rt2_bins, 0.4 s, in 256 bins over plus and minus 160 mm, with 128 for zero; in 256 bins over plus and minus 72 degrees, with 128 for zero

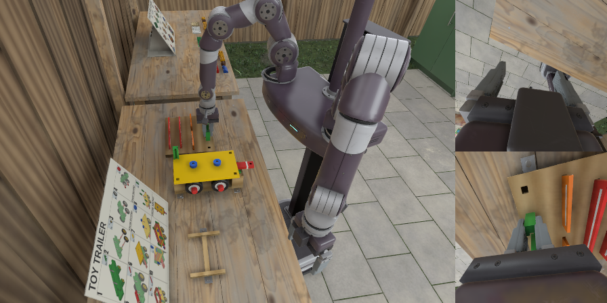R 310 -310 819, 0 0 -100, 96 -29 0, 19. L 319 411 981, 0 0 -100, 1 -100 0, 94. Base. Camera 673 668 1693, -31 -65 -69, -91 41 3

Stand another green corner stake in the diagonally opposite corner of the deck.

0 128 128 136 128 128 128 255 128 128 128 128 128 128 0 128 128 128
